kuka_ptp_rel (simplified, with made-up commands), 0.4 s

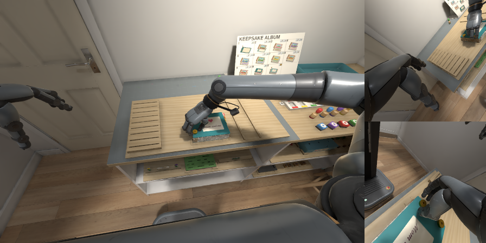R joints 71 74 -81 119 120 -50 -61, 452 -114 77, 1 1 -100, -26 97 1, 28, tips 17 24 123, 26 69 124, 6 69 125, -13 40 67. L joints 67 146 -64 136 -48 46 164, 372 294 307, 0 1 -100, -94 34 0, 96, tips 17 13 122, 29 -106 123, 6 -107 125, -18 -107 121. Torso joints 674. Base. Head -8 52. Camera 124 -11 572, 61 -9 -79, -14 -99 0

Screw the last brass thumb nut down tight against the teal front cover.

R: PTP_REL {A1 3.27, A2 -14.30, A3 1.32, A4 -14.05, A5 3.99, A6 -28.49, A7 -34.89}
R: GRIP(28.5)
L: PTP_REL {A1 0.13, A2 0.17, A3 -0.04, A4 0.09, A5 0.08, A6 0.07, A7 -0.07}
